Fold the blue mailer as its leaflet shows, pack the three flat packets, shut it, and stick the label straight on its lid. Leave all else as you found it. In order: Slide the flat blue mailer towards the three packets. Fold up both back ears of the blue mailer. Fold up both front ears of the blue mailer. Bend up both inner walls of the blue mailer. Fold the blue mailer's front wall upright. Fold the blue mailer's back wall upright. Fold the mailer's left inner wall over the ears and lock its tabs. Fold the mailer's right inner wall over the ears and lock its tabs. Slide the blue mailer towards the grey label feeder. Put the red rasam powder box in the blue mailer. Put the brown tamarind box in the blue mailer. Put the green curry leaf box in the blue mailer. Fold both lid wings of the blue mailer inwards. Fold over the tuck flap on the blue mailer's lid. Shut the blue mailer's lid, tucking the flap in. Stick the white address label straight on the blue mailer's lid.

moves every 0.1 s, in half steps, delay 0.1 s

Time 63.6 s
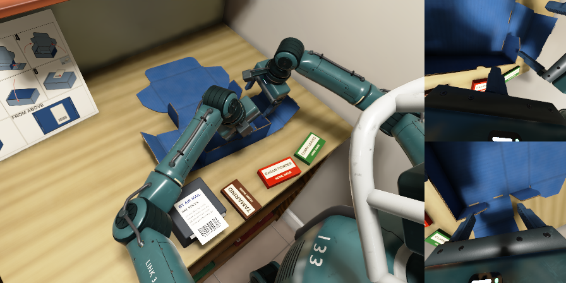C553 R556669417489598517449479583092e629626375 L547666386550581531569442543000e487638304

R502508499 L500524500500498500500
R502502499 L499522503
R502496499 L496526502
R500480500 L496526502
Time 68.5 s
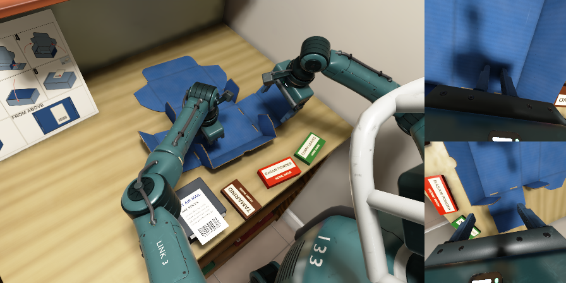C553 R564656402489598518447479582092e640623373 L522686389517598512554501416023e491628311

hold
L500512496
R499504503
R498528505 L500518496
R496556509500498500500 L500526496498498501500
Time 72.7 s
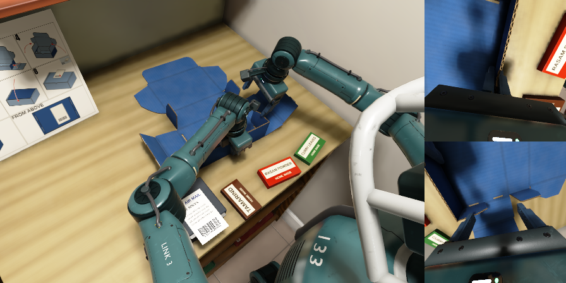C553 R554669418489598517446480582092e627627375 L539685382518598511556500417006e493632310

hold
L500502500
R502500499 L500512500
R502490499 L500520500
R500474500 L500522500
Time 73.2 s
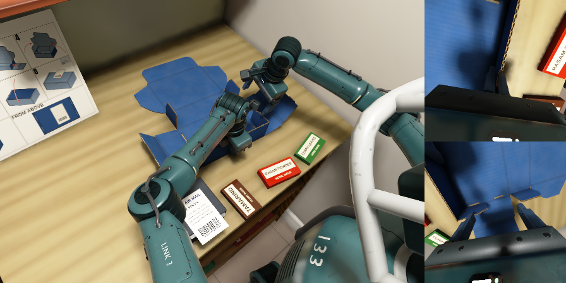C553 R554669417489598517446480582092e627626375 L539685382517598512556500417002e493632310

R496464506
R484478526497498499500
R467502550495496498500
R453518571
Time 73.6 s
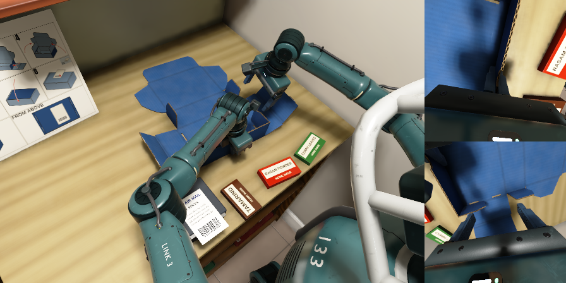C553 R554663419489598517446479582092e625624376 L539685383517598512556501417002e493632310

R448528578496500497500
R455542565496500497500
R467554546496500497500
R487566522496500496500
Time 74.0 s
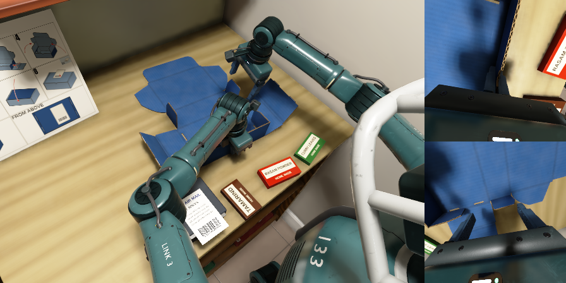C553 R544668433490599513445483582092e606621377 L539685383517598512556501417002e493632310

R498568505493500495500
R507544492
R511508486496500497500
R517488480496500496500 L499522498
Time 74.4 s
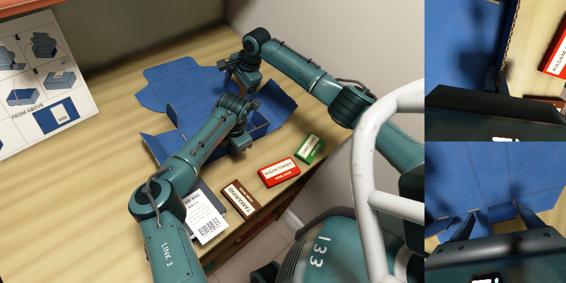C553 R543679435493599510444488582093e598623375 L539685383517598512556501417002e493632310

R515480477490500494500
R519476475490500494500
R521472471490500494500e527490509
R526474467489500492500e532492506
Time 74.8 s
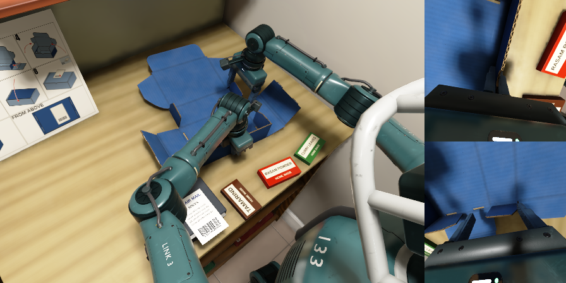C553 R545675431496600506444492583093e602622376 L540685382518598512554500416002e493632310

R528476461489500492494e534496505
R528484459
R530492458
R530502458497500499494
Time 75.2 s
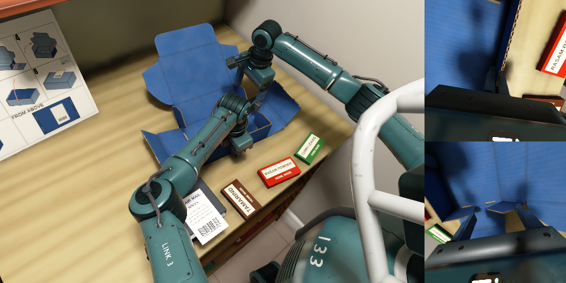C553 R550670424499600502444498583088e610622377 L540685382518598511554500416002e494632310

R528510459
R526518462497500499494
R520522470
R512522483496500497494
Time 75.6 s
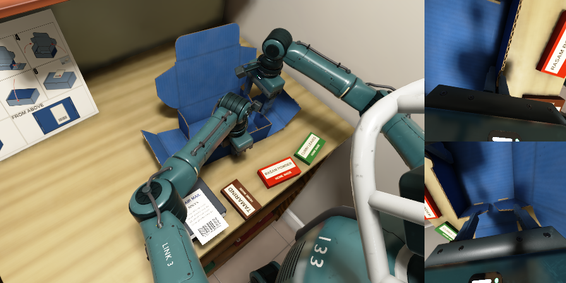C553 R556670415499600502444498583076e620625376 L540685382518598511554500416002e494632310

R504522494
R502522499
hold
hold
L494512501
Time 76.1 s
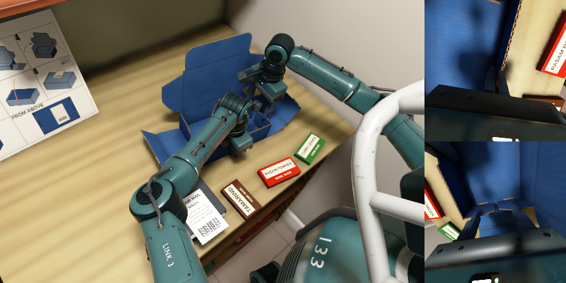C553 R557672413500600501444499583070e622626376 L540685382518598512554500416002e494632311

L494504501500494500513
hold
L495502503
hold
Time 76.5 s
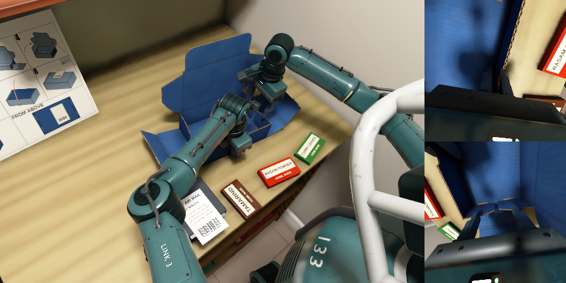C553 R557672413500600501444499583070e622626376 L539686382517598512556500417015e493632310

L500494504
L500458504
L501418502
L499394503e486450516
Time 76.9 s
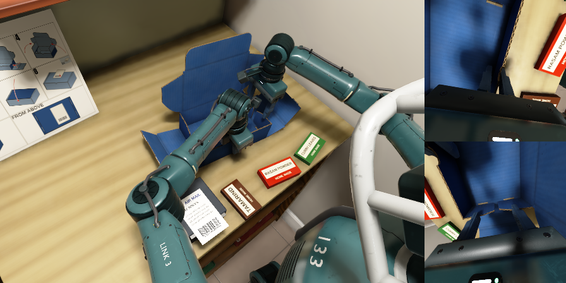C553 R557672413500600501444499583070e622626376 L539680382517598512556501417015e492631311

L494396501497496499497e484448513
L468426485496476497500e461470493
L436462467496452497500
L409480457496440497500
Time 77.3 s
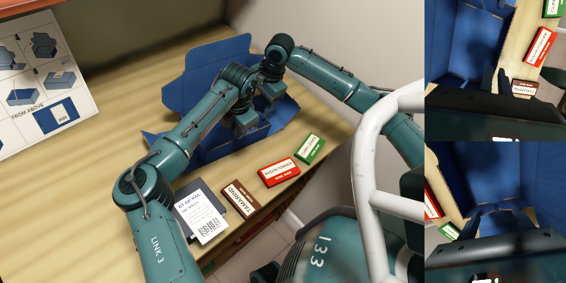C553 R557672413499600501444499583070e622626376 L535661380516598513565499424012e487622312

L400480452497438495496
L393478453497436495500
L390482459496436496500
L385486480496438497500
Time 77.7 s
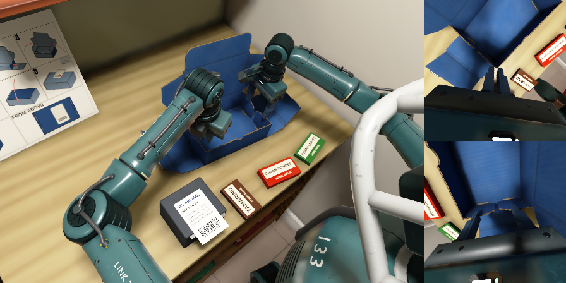C553 R557672413500600501444499583070e622626376 L514656370512597519592496460007e471625300

L380492498496438497497
L379498514496438496500e469486473
L380504520496438496500
L390520522496438497500
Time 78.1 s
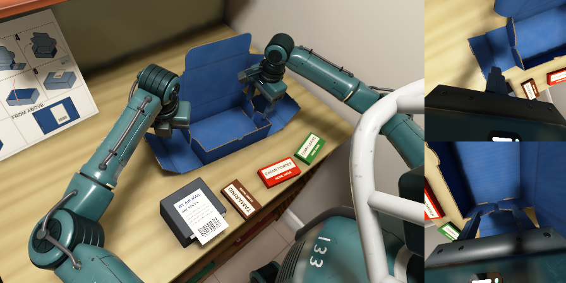C553 R557672413500600501444499583070e622626376 L489654369506598520600493505000e461624291

L409540519497438499500
L441562512497442499500
L474574506499452498500
L495572503499470498500
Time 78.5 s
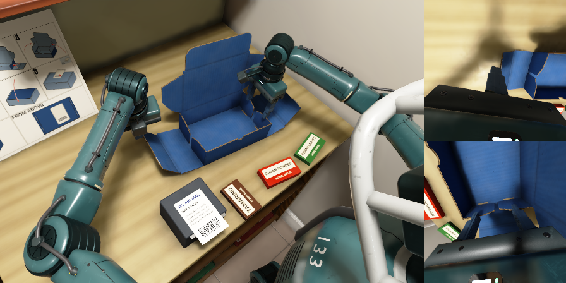C553 R557672413500600501444499583070e622626376 L473663372499598520589491546000e460625289

L501558502
L501534502
hold
hold
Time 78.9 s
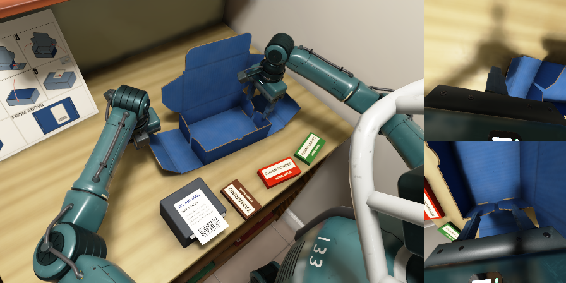C553 R557672413500600501444499583070e622626376 L473673372498598519584491554000e462630288

hold
L530504523516500496512
L559508542532500493526
L570508545539498489500e505534479
L563504540542494486533
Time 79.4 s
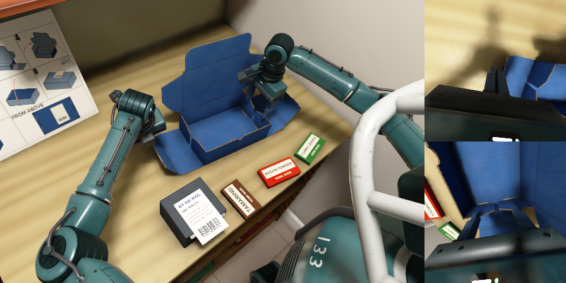C553 R557672413500600501444499583070e622626376 L478673376500595530584484552007e463633287

L559496537541492484500
L561490536541492484529
L565482539536492486500
L565480541528492488519
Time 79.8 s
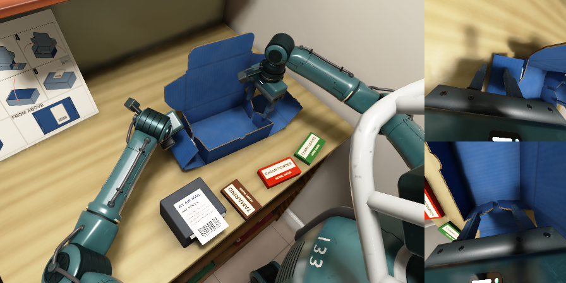C553 R557672413500600501444499583070e622626376 L490672383506582556578461549043e464641282

L568484542514494497500
L565492541503498510505
L553504534487500527500
L534514523477500539494
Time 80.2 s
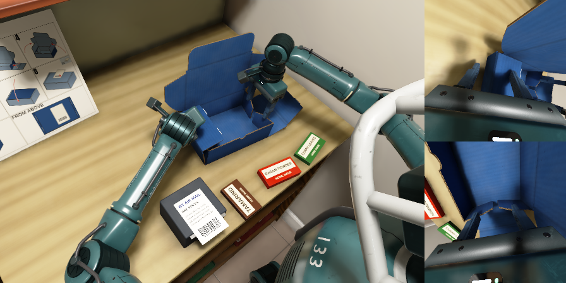C553 R557672413500600501444499583070e622626376 L504669391505574567575453546066e472644288

L515520512474500542500e540460562
L504526504477500539488
L496532502485500532500
L493536499493500526489
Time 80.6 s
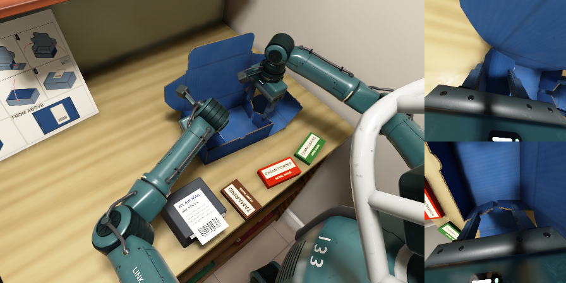C553 R557672413500600501444499583070e622626376 L509672394483582554584483552051e480638301

L489534496496500520500
L488530495497500517488
L487524493495500516500
L484518490493500517489
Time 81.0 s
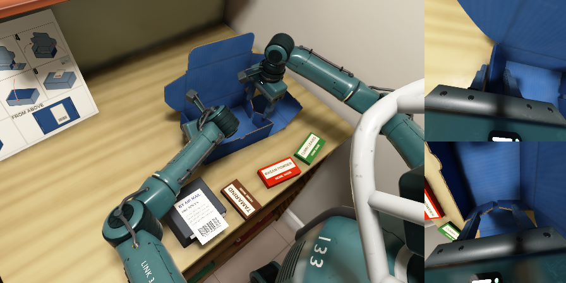C553 R557672413500600501444499583070e622626376 L507678393470580551585499552032e483638302

L478512488488498520500
L475508490486498521490
L481504494489498514500
hold
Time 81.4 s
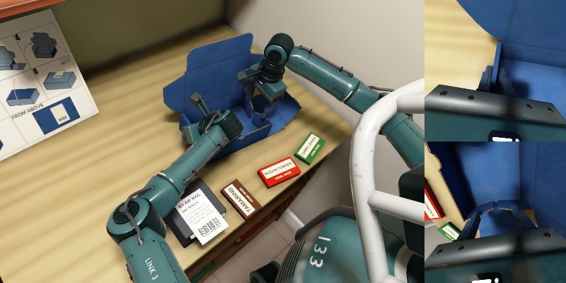C553 R557672413499600501444499583070e621626376 L504680391460579546584513552014e485637303

hold
L491504500
L491516500497498504500
L491530500
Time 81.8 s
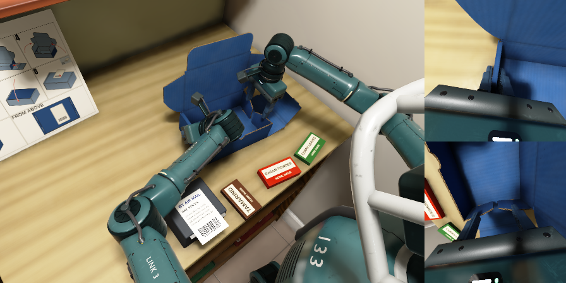C553 R557672413499600500444499583070e621626376 L504680391459579545584515552015e485637304

L491536500496498504500
R504520500 L491542500496498504510
L490544498
hold
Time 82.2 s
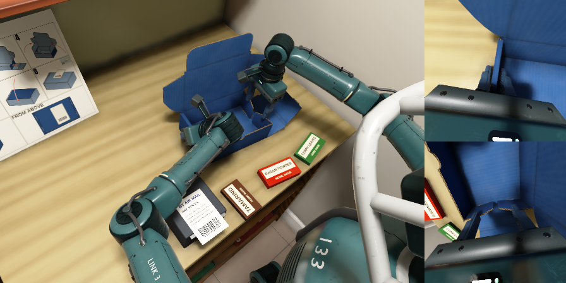C553 R557672413499600500444499583070e621626376 L504682391458579545584516551023e486638303

hold
L492528502502498504503
L493530504503498501500
R503516501499500498489 L496530504506498495494
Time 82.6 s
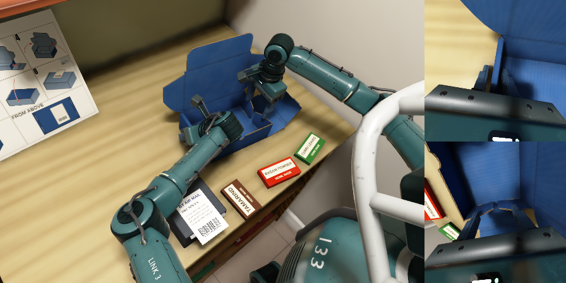C553 R557672413499600500444499583070e621626376 L504683391458580544584516551028e486638304

R503492501 L496524506512498487500e483512484
R504462503500502500481 L499514507516498483500e475512477
R501430506499516503500 L496512506514498488500
R506420508498534505486 L495514503509500495500
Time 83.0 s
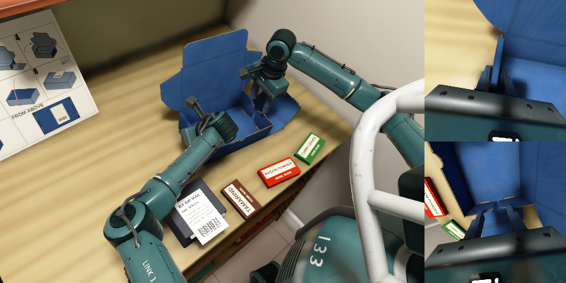C553 R558667413500600500446500584048e622625376 L505683392467581548585504552022e483639302

R524432526499550507500
R543456545497560508487
R557480561496566509500
R563498567496566509487
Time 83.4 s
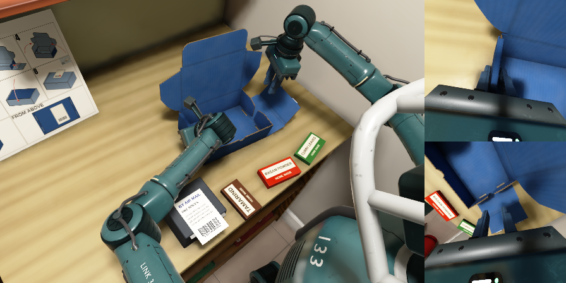C553 R563654419494600500480499598026e624620378 L505682392468581549585502552022e483639301

R566506570497566508500e530490498
R564508569497566508489
R560514566497566508500
R554526558497566508494
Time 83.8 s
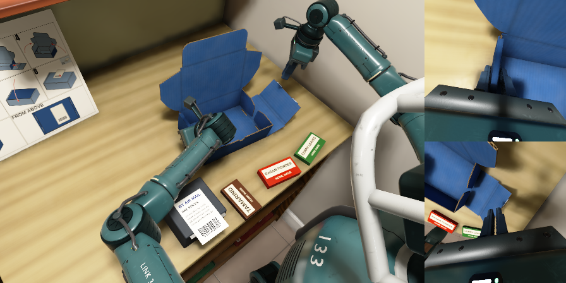C553 R577655433488599502528501596002e630619377 L505682392468581550585502552022e482639301

R538546539497566508500
R520562521497566508500
R506568508497566508500
R499560503499562507500
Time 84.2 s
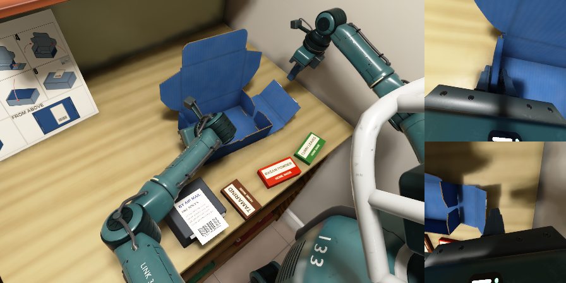C553 R584665440484599506569506572000e633622376 L505682392468581550585502552022e482639301

R498550501498542505500
R498540501499520503500
R498524501
hold
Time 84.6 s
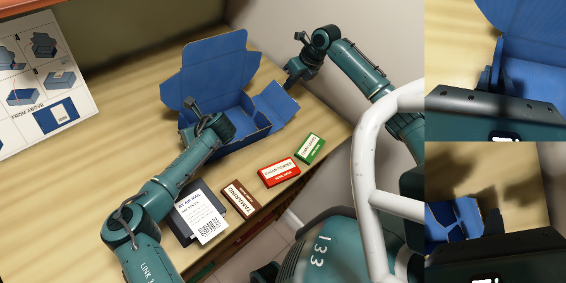C553 R584674440484598510585509552000e635628373 L505682392468581550585502552022e483639301

hold
hold
L489498501495500516500
L485486501488500529491
L488484504491500522500
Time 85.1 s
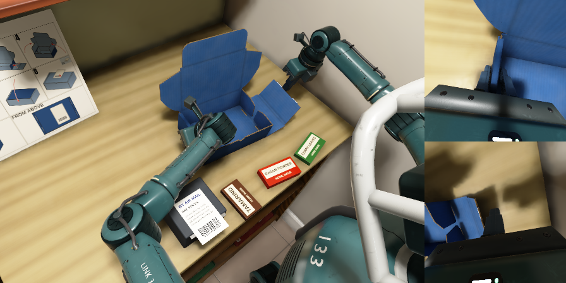C553 R584674440484598510585509552000e635628373 L504682391466581548585506552022e483639302

L496490502498500510500
hold
L498502501
L498516501499500503500
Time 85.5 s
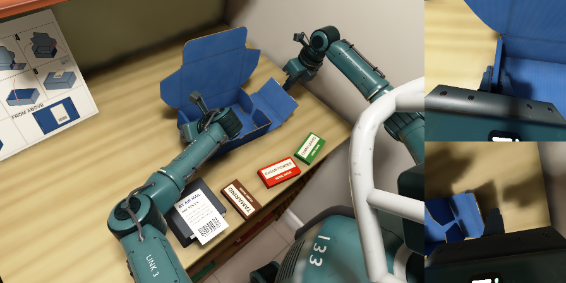C553 R584674440484598510585509553000e635628373 L503680392458579544584515551014e485636304

L497528499
L499532498498500505500
L499534498
L499536498
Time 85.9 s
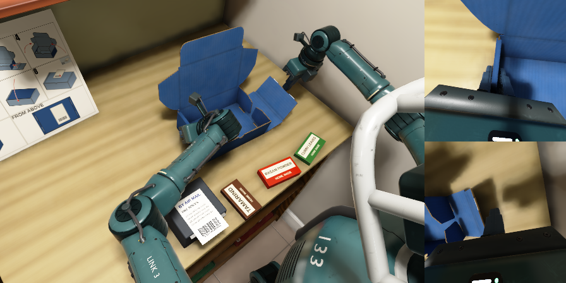C553 R584674440484598510585509553000e635628373 L503682392458579545584515551015e486637304

hold
hold
L499532498497500504494
L499528498
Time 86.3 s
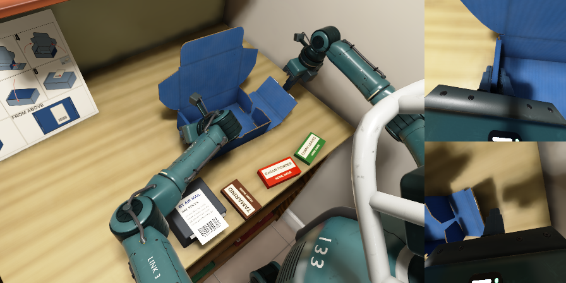C553 R584674440484598511585509553000e635628373 L503682392458579545584515551015e486637304

L499526498497500504494
hold
hold
hold
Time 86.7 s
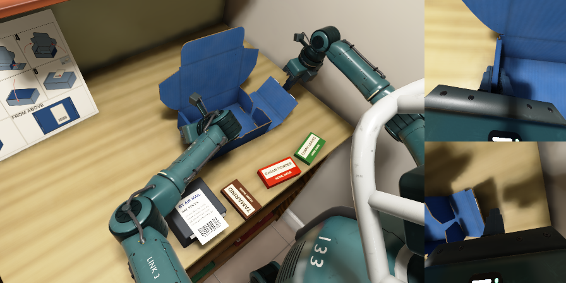C553 R584674440484598510585509553000e635628373 L503682392459579546585514551014e486637304

hold
R498504505
R498506505
hold
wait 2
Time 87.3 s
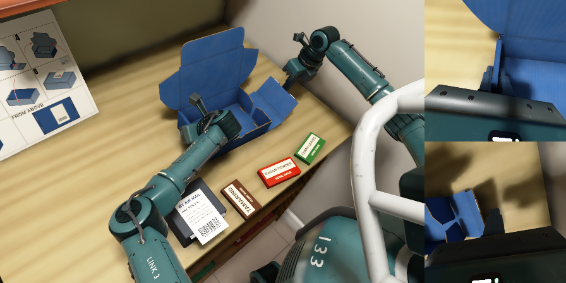C553 R584674440484598510585509553000e635628373 L503682392460579546585514551014e486637304

L496530497499500503500
L496534497501500497500
L496538497502500495500
L498540496504500494500
